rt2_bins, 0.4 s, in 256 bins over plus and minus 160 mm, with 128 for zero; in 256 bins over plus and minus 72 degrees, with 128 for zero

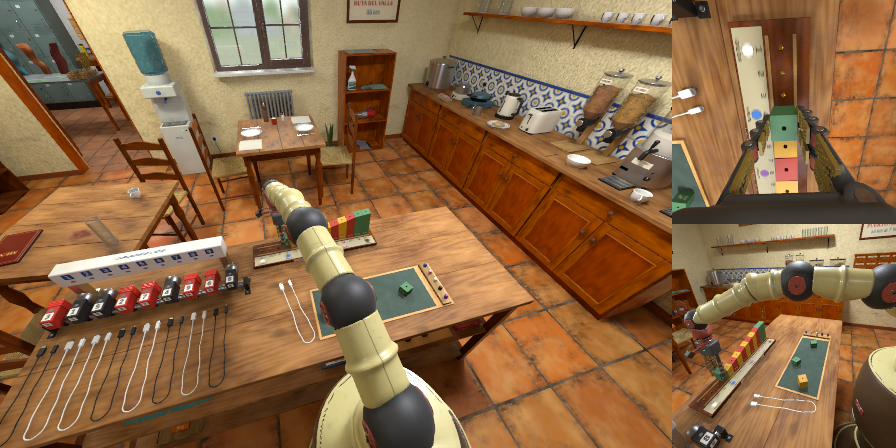R 839 -153 97, -1 0 -100, 92 -39 -1, 39. Base. Camera 48 139 947, 57 -45 -69, -61 -79 0

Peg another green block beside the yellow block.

0 126 125 120 127 128 128 255 128 128 128
